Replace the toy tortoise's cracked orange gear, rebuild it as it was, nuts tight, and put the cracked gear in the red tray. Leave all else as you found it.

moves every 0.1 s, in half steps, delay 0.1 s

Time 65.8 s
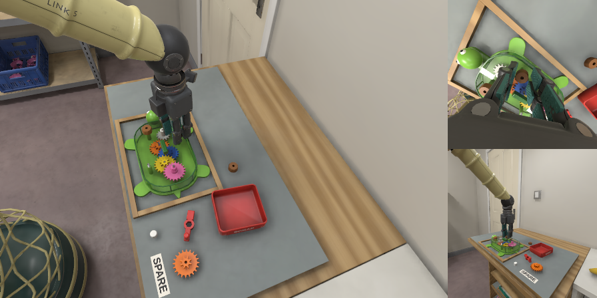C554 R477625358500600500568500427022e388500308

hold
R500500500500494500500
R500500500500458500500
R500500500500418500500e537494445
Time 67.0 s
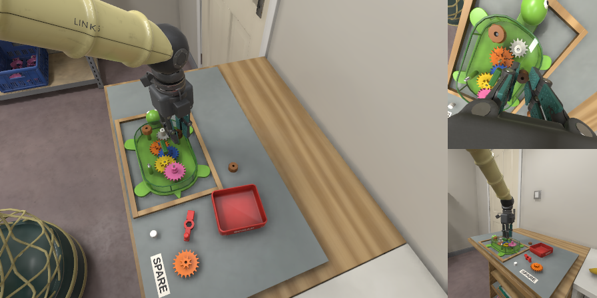C554 R477625357500600499572500569021e408503282

R498500502500396500500e550532439
R498500502500396502500
R500500500500398502500
R498500500500398500500e545540450
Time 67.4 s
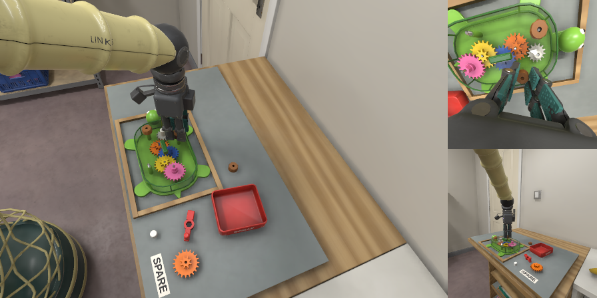C554 R477625358500600500502500600021e418509269

R498500500500398500500
R500500500500398500500e540542458
R498500500500398500500
R498500502498398500500e538542465
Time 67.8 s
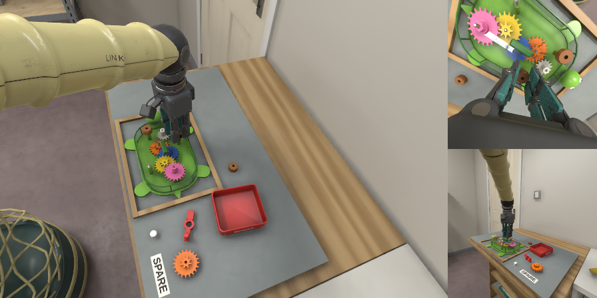C554 R477625358500600500431500573021e427517259

R498500500498398500500
R498500500500398500500
R498500502500398500500e527542474
R498500502500398500500
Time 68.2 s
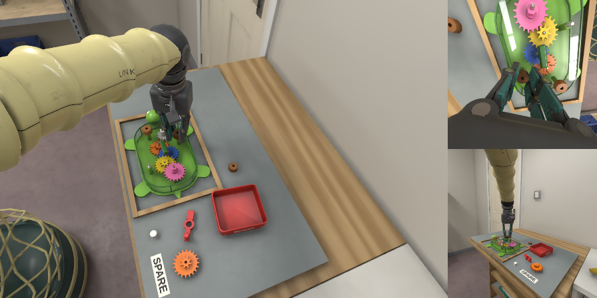C554 R477625357500600500400500504021e434526252

R498500500500396500500e526540478
R498500500500396500500
R500500502500398500500e522538482
R498500502500398498500
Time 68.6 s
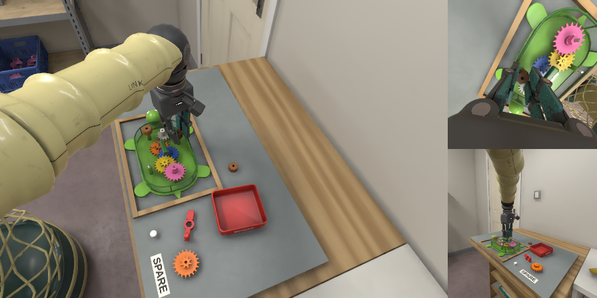C554 R477624357500600500427500432021e440535247

R500500500500398498500e517534486
R500500500500398500500
R500500500500396500500e517534488
R498500502500396500500
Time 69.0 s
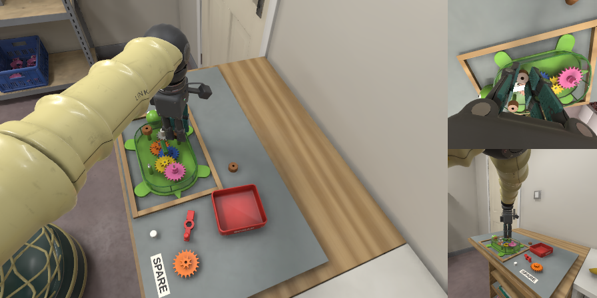C554 R477624357500600500486500401021e444542244

R498500502500398500500e515532491
R498500502500398500500
R500500500500398500500e513530493
R500500500500404498500
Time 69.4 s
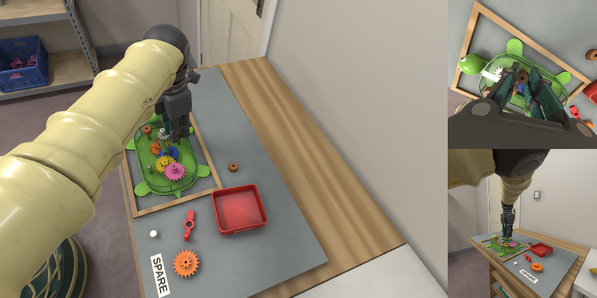C554 R476624358500600500567500426021e447549242

R500500500500440498500
hold
hold
hold
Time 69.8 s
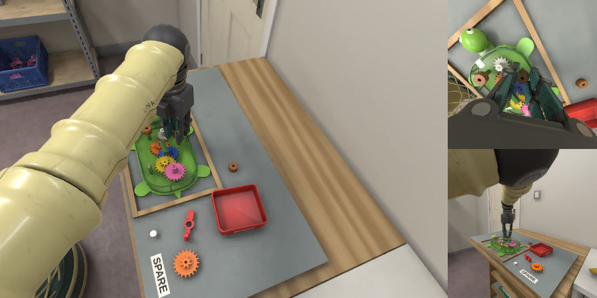C554 R477624358500600500589500454021e448552241

R498500500498500500511
hold
hold
hold
R500500502500524500500e498498498
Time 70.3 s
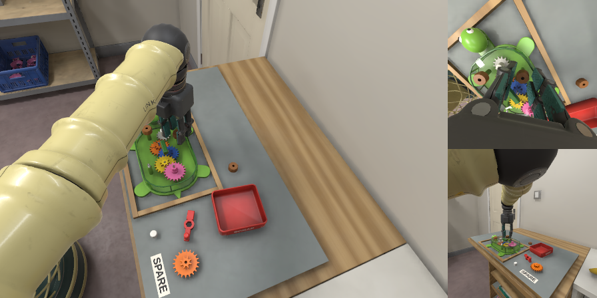C554 R476625357500600500589500454032e448552241

R500500502502566500500
R500500500500596500500e490478503
R498496500500606500500
R500498502500606500500e487472507
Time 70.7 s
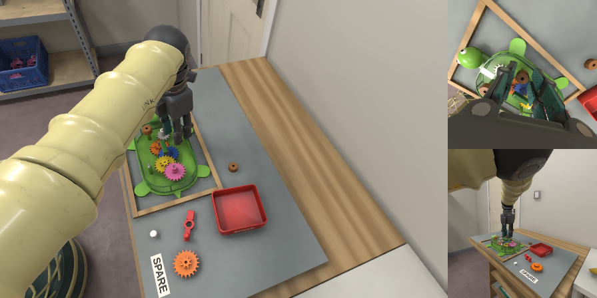C554 R476625357500600500562500421032e447549242

R498498502500606500500
R500500500500606500500e487470509
R500498500500606500500
R500498500500606500500e483468512
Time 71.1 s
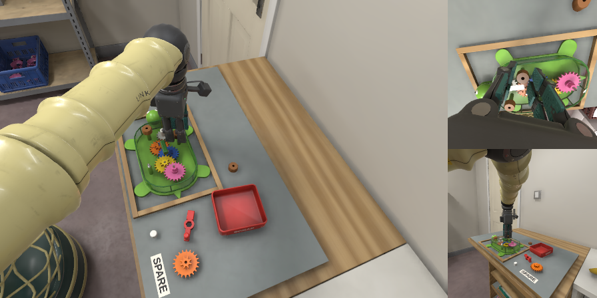C554 R476625358500600500496500400032e444542244

R498500502500606500500
R498500500500606500500e481464514
R500498500500606500500
R500498500502606500500e478462518
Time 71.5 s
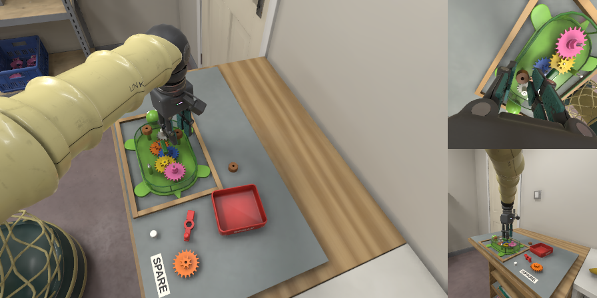C554 R476625358500600500419500441032e440535247

R500498500500606500500
R498500500500606500500e473462526
R498498502500606500500
R500498500500606500500e469460529
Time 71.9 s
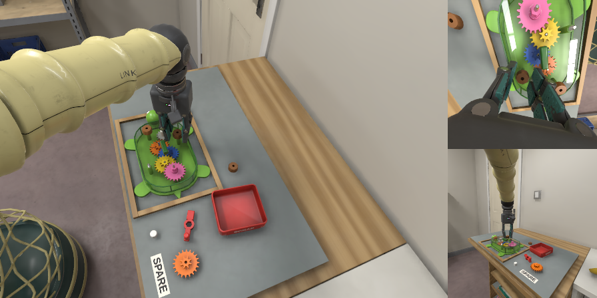C554 R477625358500600500402500518032e434526252

R500498500500606500500
R500500500500606500500
R500498502500606500500e462460539
R498498502500606500500
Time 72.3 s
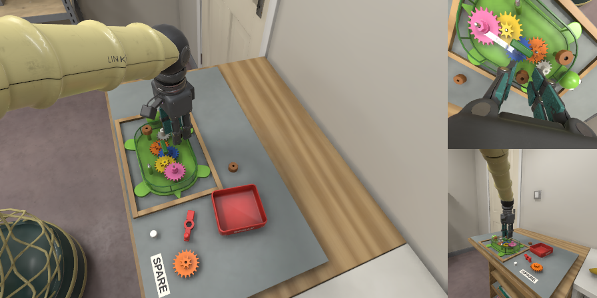C554 R476625357500600500437500578032e427517260

R500500500502606500500
R500498500500606500500e457464546
R498498500500606500500
R500500500500606500500
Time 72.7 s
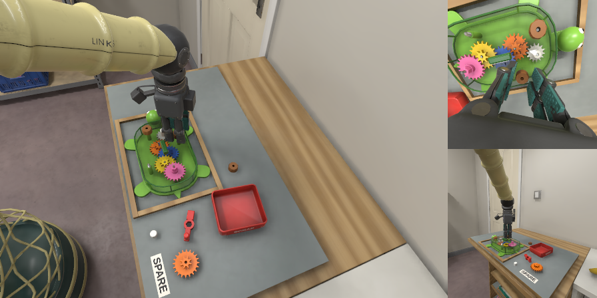C554 R477625358500600500513500599032e418509270

R500498500500606500500e452472558
R498498500500606500500
R500500500500604500500
R500500500500604500500e449484565
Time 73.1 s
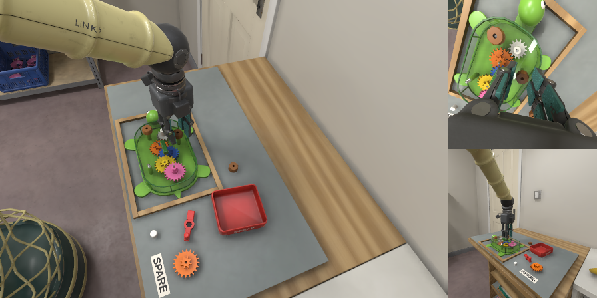C554 R476625357500600500586500551032e407502282

R498500502500606500500
R500498500500606500500e449492565
R500498500500606500500
R500500500500582500500
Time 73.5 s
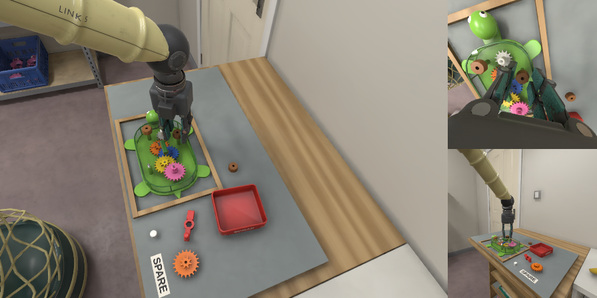C554 R476625358500600500596500473032e396500297

R500500500500538500500
R500500500
hold
hold
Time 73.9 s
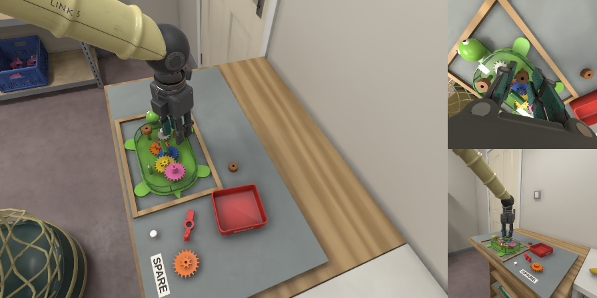C554 R477624358500600500580500440032e391500305

R498500502500500500468
hold
hold
hold
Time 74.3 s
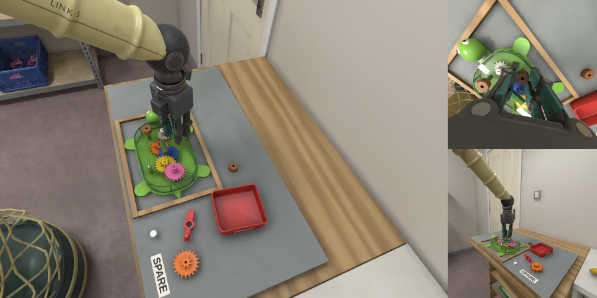C554 R477625358500600500580500440022e391500305

R500498500500476500500
R500498500500432500500e533498451
R500498500500404498500
R500498500500394498500e551504427
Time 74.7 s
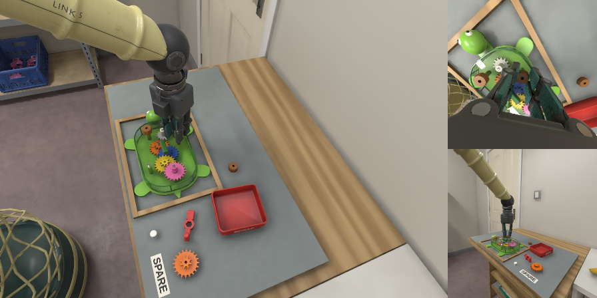C554 R477625358500600500592500460021e394500300

R498498500500394500500
R500500500500394500500
R500498500500394500500e553520433
R498498500500394500500
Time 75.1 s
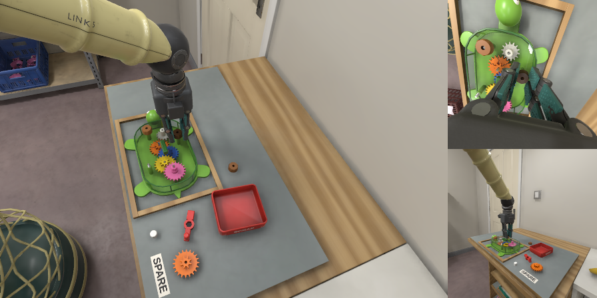C554 R477625358500600500592500538021e405501285

R500500500500394500500e551528435
R500498500500394500500
R500498500500394500500e550534443
R498498502500396500500
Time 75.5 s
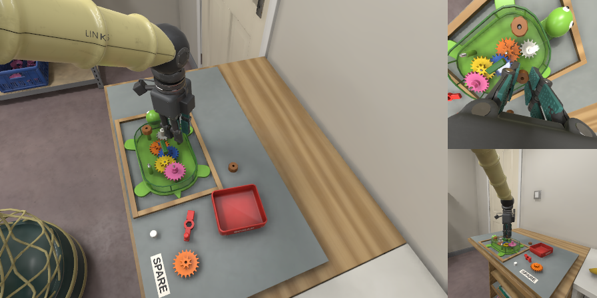C554 R477624358500600500536500593021e416507272

R498500502500396500500e545538450
R498500500500394500500
R500498500500394500500e540544456
R500498500500394500500
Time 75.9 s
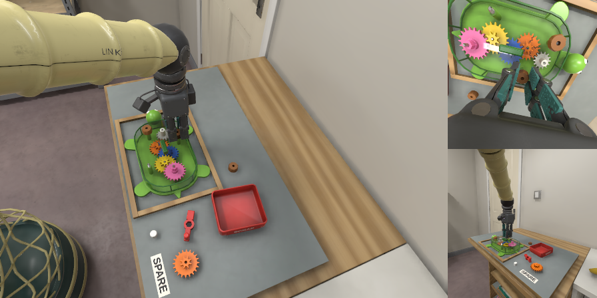C554 R477624358500600500458500591021e426515261

R498500502500394500500e536544465
R498498502500394498500
R500498500500394498500e531542471
R500500500500394498500
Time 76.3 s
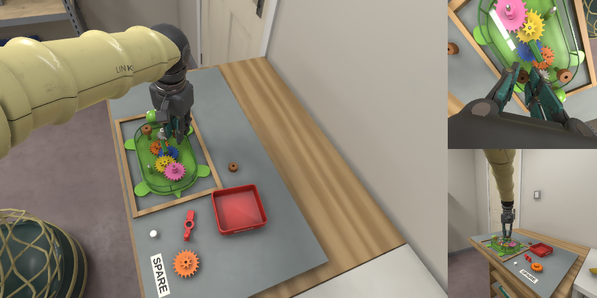C554 R477624358500600500409500542021e433525253

R500500500498394500500e526542476
R498500500498394498500
R498498502500394498500e522536482
R498498500500394500500
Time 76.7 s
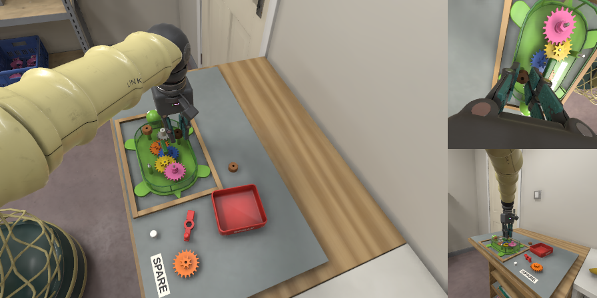C554 R477624358500600500411500454021e439534248

R500500500500394500500e519536486
R500500500500394500500
R500498500500392498500e517536488
R498498502500392498500
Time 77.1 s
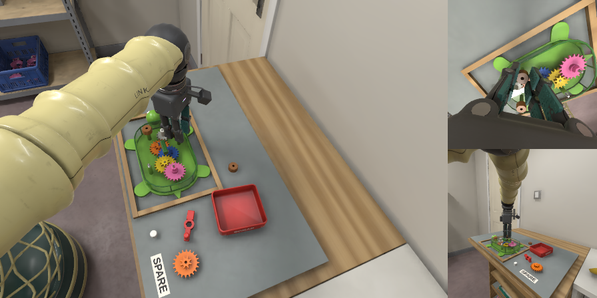C554 R477624358500600500471500404021e443541244

R500500500500394500500e515532489
R500498502500394500500
R498498500500394498500e513530491
R498500500500394498500
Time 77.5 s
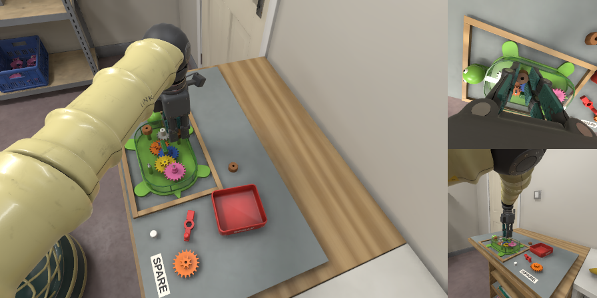C554 R477624358500600500550500413021e446548242

R500498500498418500500
R500492502498460500500e504510500
R498490502500490500500
hold
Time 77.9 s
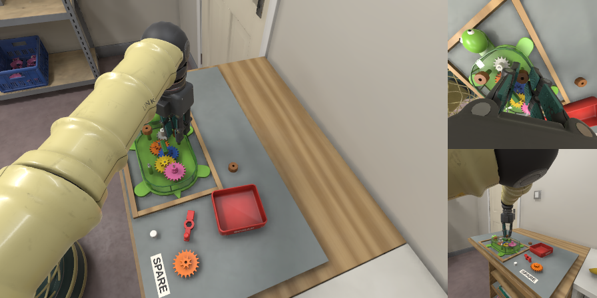C554 R477623358500600500589500455021e448552241

hold
hold
hold
hold
R500490500
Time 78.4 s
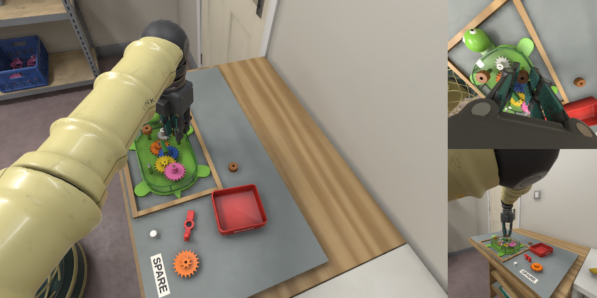C554 R476623358500600500589500455021e448552241

R500482500500506500500
R506476501500532500500
R514478499500560500500
R524484498500578500500e493482507
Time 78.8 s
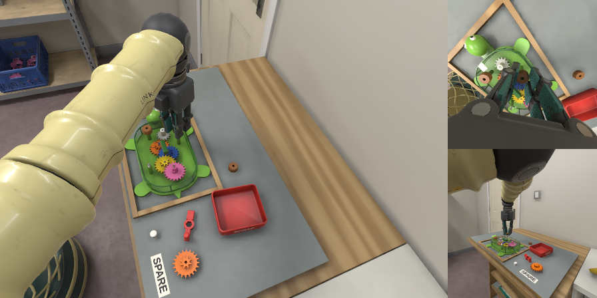C554 R478619358500600500580500440021e447550241

R534492497500588500500e495486510
R540498498500592500500e493484513
R538500498500592500500e492482515
R536498497500592500500e493482513
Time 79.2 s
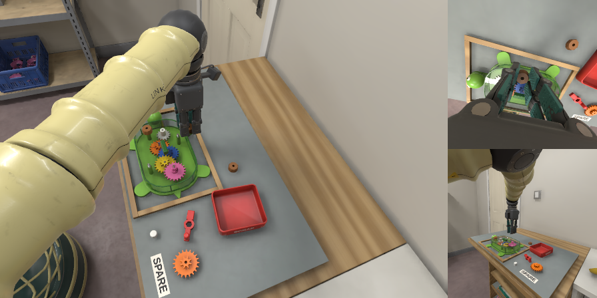C554 R485618357500600500526500404021e446546244

R538498498500592498500e492482515
R540500498500594498500e492484517
R538502498500594500500e492484519
R538502498502592500500e492484519
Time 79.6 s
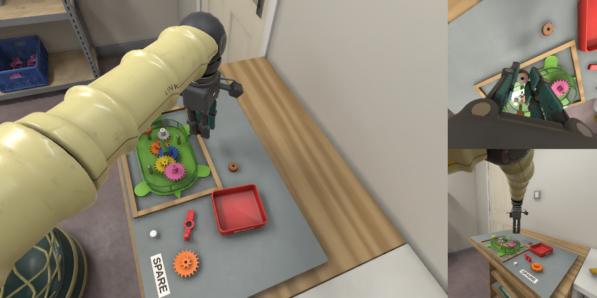C554 R494618356500600500457500410021e444543247

R536506497500592498500e494488522
R534510497500592500500
R534516497500592500500
R530522499500594500500e496492526
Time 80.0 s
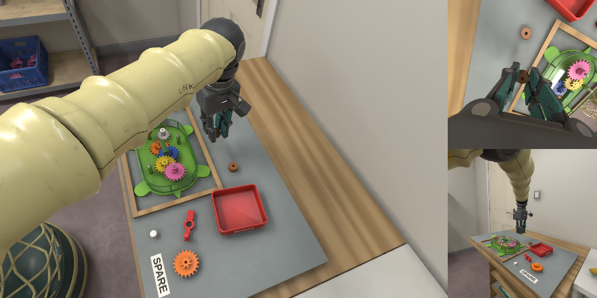C554 R502620356499600500409500459021e443540252

R524526498500594498500e498494524
R520532498500592498500e496494522
R512534499500590500500e494492524
R508538501500576500500e496494522
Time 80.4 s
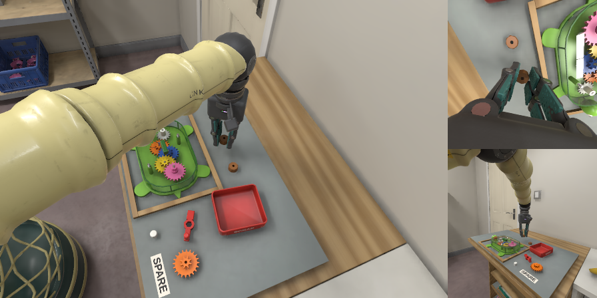C554 R507626355500600500404500528021e442539258

R504538502500558500500e496498516
R500536500500532500500
R498530500
R498516500
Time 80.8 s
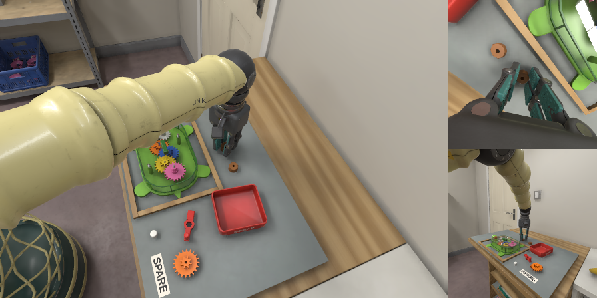C554 R508634355500600500420500560021e442538262

hold
hold
R500500500
R500500500500502500511
hold
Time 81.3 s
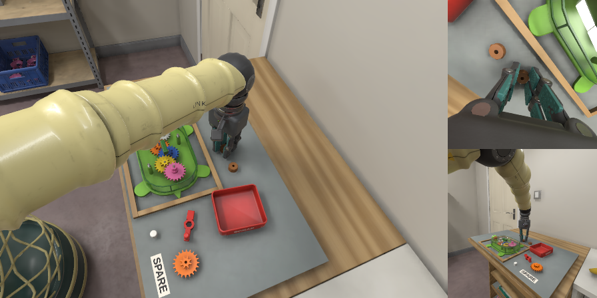C554 R508635355500600500420500560021e442539262

hold
hold
R498494502
R498482502
